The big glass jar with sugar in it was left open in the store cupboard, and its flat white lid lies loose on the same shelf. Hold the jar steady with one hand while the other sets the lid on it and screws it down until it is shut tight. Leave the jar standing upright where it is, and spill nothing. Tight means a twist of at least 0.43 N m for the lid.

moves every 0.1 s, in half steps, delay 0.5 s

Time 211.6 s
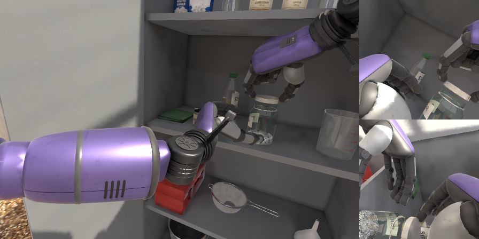C518 R578524418528574561410499543047t526531718i527630719m511579609r482574599l462574589e586500247 L561550410589521541534531411119t527491718i537346719m507345719r478344713l452341690e400528300

hold
R497498497
hold
hold
L498496494
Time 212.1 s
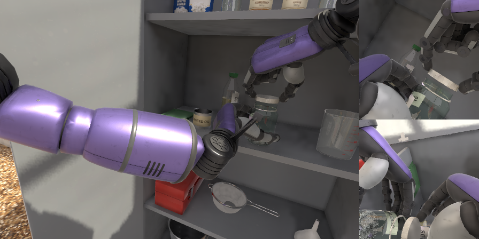C518 R578524418529574561410500544047t526531718i527630719m511579609r482574599l462574589e586500247 L577551418589522541533532411119t527491718i537345719m507345719r478344713l452341690e417510316

hold
R497498497
hold
hold
hold
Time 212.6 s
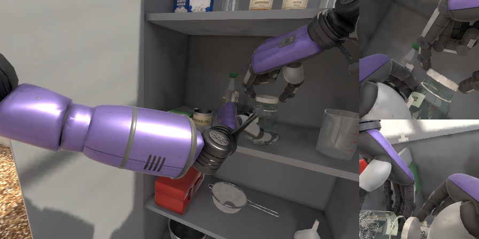C518 R578524418529574560410500544047t526531718i527630719m511579609r482574599l462574589e586500247 L577552418588524540532531411119t527491718i537345719m507345719r478344713l452341690e416511317

L496496495t500496500i500504500m500504500r500504500l500504501
Lt500495500i500505500m500505500r500505500l500505501
Lt500495500i500505500m500505500r500505500l500506500e530468516
R499498496 Lt500495500i500505500m500505500r500505500l500504500
Lt500496500i501500500m500505500r500505500l500504500
L498496494t500496500i500499500m500505500r500505500l500505500
Lt499496500m500505500r500505500
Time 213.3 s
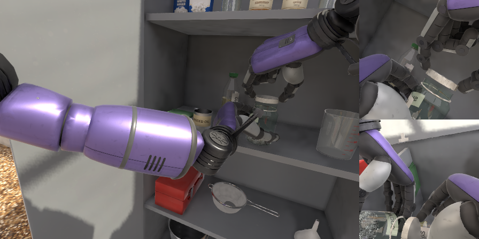C518 R578524418529574560410500544047t526531718i527630719m511579609r482574599l462574589e586500247 L577552418588524540532531411115t527489718i537348719m507348719r478347713l452344691e416511317

Lt499496500m500505500r500505500l500504500
Lt500496500m500505500r500505500l500505500
Lt500496500m500505500r500505500
Lt500496500m499500500r500505500l500504500
Lt500496500i500503500m500501500r500499500l500498500
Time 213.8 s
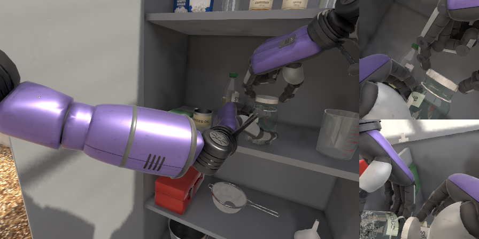C518 R578525418529574560410500544047t526531718i527630719m511579609r482574599l462574589e586500247 L577552418588524540532531411103t527482718i537350719m507355719r478354713l452352691e416510318

Lt501486499i500508500m500504499
Lt501476497i500513499m500508498
Lt501474497i500513500
Lt501473496i500515499m500511498r500503500l500502500
R499498498 Ll500503500e530470516
